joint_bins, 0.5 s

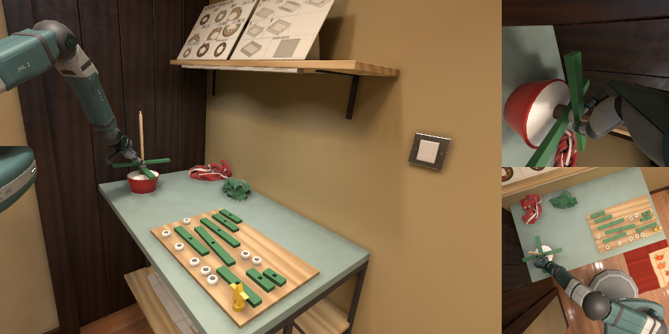R joints -63 56 95 -28 -61, 389 602 134, 70 22 -68, -30 95 0, 12, tips 15 27 124, 15 63 125, 7 45 62. Torso joints 756. Base. Camera 413 -659 520, 35 88 -30, 93 -35 8

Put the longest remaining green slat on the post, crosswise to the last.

128 128 128 128 128 45 127 114 131 126 142 131 128 128 128 128 128 128 128
